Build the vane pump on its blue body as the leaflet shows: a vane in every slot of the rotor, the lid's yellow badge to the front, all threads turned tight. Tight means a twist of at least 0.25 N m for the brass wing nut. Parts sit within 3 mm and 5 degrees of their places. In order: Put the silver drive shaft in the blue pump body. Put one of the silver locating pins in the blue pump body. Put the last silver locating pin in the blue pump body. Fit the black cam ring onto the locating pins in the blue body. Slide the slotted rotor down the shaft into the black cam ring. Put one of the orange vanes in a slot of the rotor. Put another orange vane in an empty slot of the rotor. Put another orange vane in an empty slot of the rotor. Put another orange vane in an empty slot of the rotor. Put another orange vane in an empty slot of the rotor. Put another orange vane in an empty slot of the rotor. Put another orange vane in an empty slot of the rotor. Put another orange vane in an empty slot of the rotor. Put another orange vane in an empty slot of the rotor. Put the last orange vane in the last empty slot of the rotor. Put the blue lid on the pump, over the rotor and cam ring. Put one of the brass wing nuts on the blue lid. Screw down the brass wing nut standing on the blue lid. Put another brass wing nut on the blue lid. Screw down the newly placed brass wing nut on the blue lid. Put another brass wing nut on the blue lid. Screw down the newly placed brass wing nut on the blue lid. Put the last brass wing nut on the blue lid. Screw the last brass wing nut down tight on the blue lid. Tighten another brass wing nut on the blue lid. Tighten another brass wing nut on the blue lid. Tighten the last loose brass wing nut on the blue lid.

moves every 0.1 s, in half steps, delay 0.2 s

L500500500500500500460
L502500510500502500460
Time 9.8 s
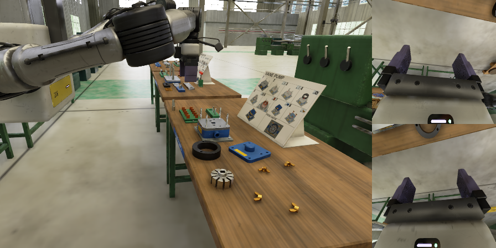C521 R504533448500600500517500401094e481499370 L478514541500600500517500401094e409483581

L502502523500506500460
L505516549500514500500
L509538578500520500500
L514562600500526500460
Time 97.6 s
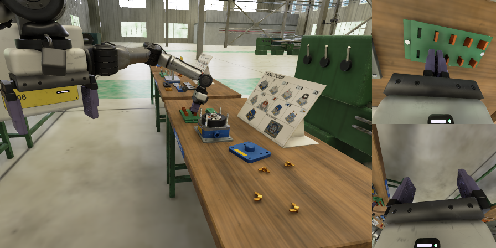C521 R450533338500600500428500430094e374499313 L515596557467594493482500598004e455521567

L519418425500470500500
L527432400502460501500
L529454385499452502500
L532476380499450502500
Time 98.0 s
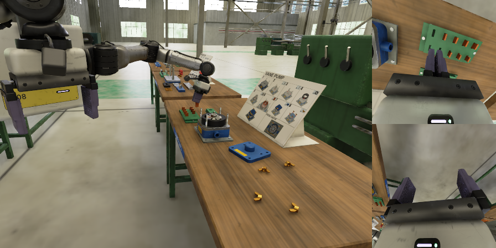C521 R450533338500600500428500430094e374499313 L517579548469594489468500595004e453518568

L532492380500450500500e545510482
L532498380498450499500e545512480
L530500383498450499500e550508475
L529500390500454500500e548502474
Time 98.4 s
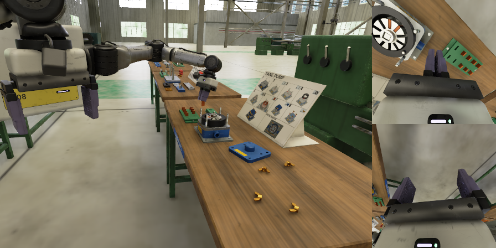C521 R450533338500600500428500430094e374499313 L524573523474594479436499577004e462518564

L528500400500458500500e545508475
L520500427498468499500e535508479
L512502457498480499500e520500487
L504516482
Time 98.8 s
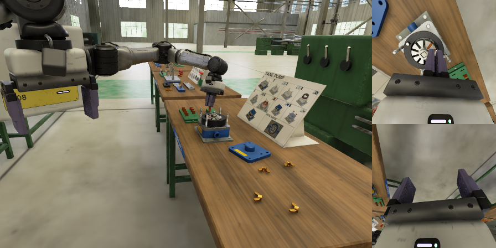C521 R450533338500600500428500430094e374499313 L530573499482594472414499551004e472520559

L503524495500498500500
L500518500
hold
hold
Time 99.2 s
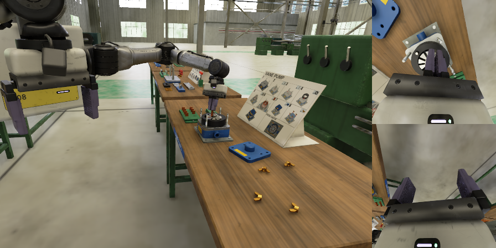C521 R450533338500600500428500430094e374499313 L532575493485594470410500543004e475520557

hold
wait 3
L500502500
L503504499
L503506499
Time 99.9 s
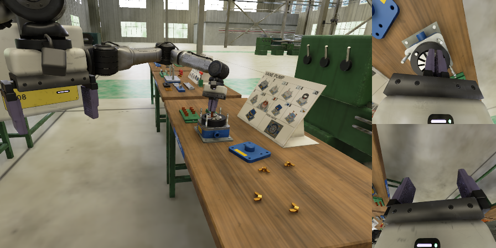C521 R450533338500600500428500430094e374499313 L532576493485594470410500543004e475520557

L500506500499500502500
L500508500
L500508500
L500510500
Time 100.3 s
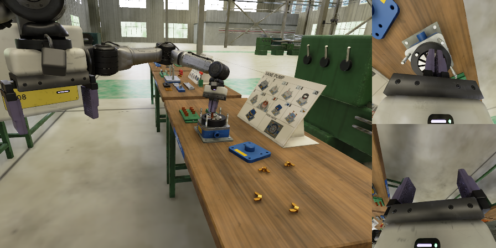C521 R450533338500600500428500430094e374499313 L532577493485594469410499543004e476520557

L500510500
L500514500
L502512501
L501510503
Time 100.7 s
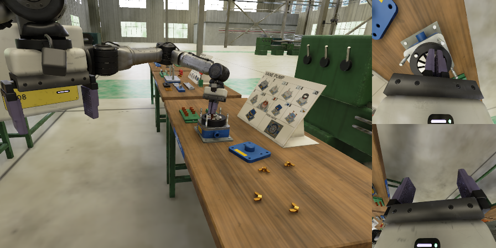C521 R450533338500600500428500430094e374499313 L532580493485594469410499543004e476520556

L501510503
L502508501
L502506501
L502504501
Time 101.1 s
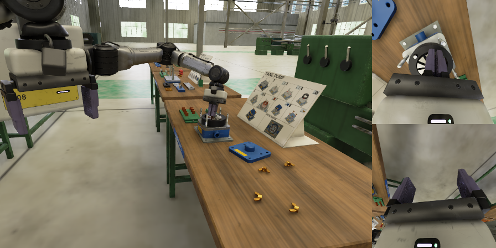C521 R450533338500600500428500430094e374499313 L532582493485594469410499543004e476520556

hold
hold
hold
L500500500500500500510
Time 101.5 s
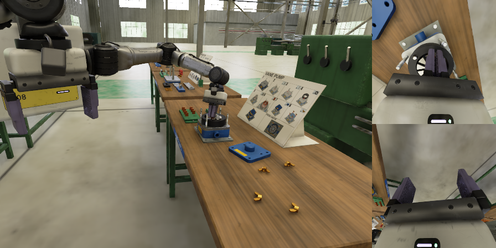C521 R450533338500600500428500430094e374499313 L532583493484594469410499543004e477520556

L500500500500500500509
hold
hold
hold
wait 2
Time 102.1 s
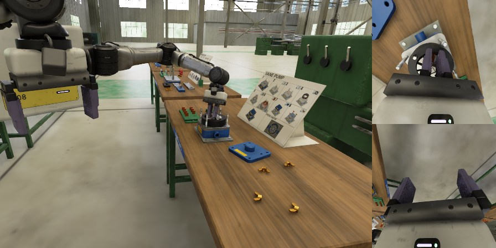C521 R450533338500600500428500430094e374499313 L532583493484594469410499543013e477520556

hold
L499478502
L497458505501502498500
L491462522501510498500
L482478542500518500500
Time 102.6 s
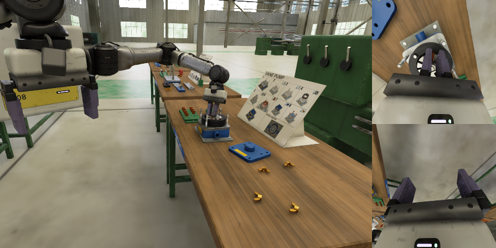C521 R450533338500600500428500430094e374499313 L532579493485594469410499543013e476520556

L467492568499528502500e456504527
L454498589500540500500
L450500602500546500500
L447500608500548500500
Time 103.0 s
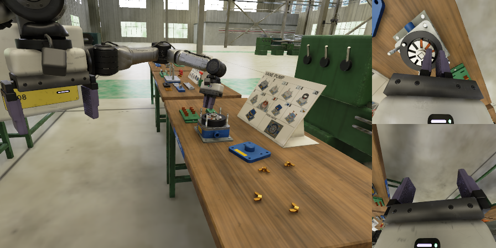C521 R450533338500600500428500430094e374499313 L527575505480594472418500557013e470520560

L449502609500548500500
L449504609500548500500e438496523
L449518609500546500500
L451534605500546500500
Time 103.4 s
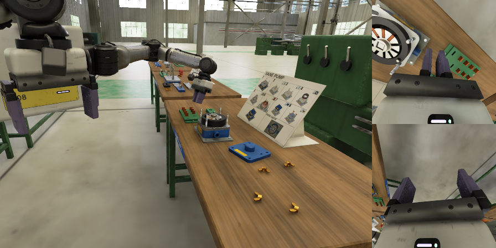C521 R450533338500600500428500430094e374499313 L516575528472594481444500583013e456518567

L454554595502542501500
L464568578500536500500
L477574551501524498500e492520503
L488570525501512498500e504524500
